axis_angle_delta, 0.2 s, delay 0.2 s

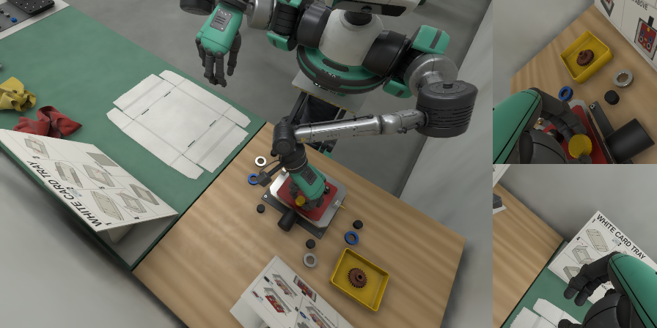R 468 -179 359, 0 0 -100, 100 -1 0, 23, tips 15 28 124, 24 66 126, 6 66 125, -10 40 66, -21 39 60. L 535 110 106, -1 0 -100, -10 -100 0, 20, tips 15 -28 124, 24 -64 125, 7 -64 125, -10 -42 56, -22 -42 51. Base. Camera 842 97 766, -43 -24 -87, -53 85 3

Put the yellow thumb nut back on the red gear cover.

right position: 0.0 0.0 0.0; thumb: 0.0 0.0 0.0; index: 0.0 0.1 0.0; middle: 0.0 0.0 0.0; little: 0.0 -0.1 0.0
left position: 0.0 0.0 -0.1; rotation: -0.01 0.01 -1.00 52.3; gripper: 0.5; thumb: 0.2 -1.6 -0.5; index: -0.1 1.0 -0.3; middle: -0.1 0.7 -0.2; ring: 0.0 0.0 0.0; little: 0.1 0.1 0.1
base: 0.0 0.0 0.0
